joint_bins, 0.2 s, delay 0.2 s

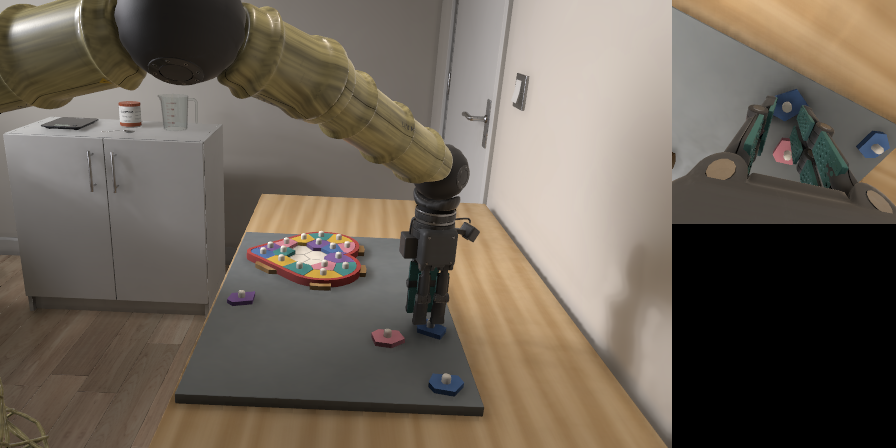R joints 121 55 34 86 -68 -63 -140, 782 -543 860, 0 1 -100, -41 -91 0, 30. Torso joints 616. Base. Camera 164 -1203 1310, 52 79 -33, 84 -54 4

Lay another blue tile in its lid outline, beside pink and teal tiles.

126 128 127 127 128 130 127 68 128 128 128 128
